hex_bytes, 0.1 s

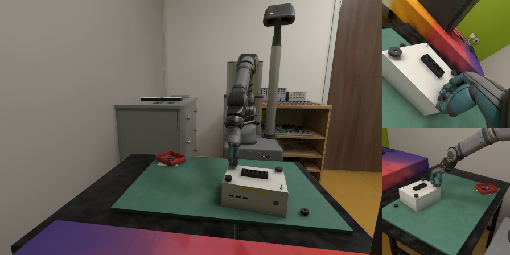R 139 250 630, 0 100 1, -34 1 -94, 14, tips 13 25 104, 20 51 105, 6 53 105. Base. Camera 1010, 0 21 98, 100 0 0

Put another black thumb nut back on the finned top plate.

800800800800800800FFF800800800800800800800800800800800800
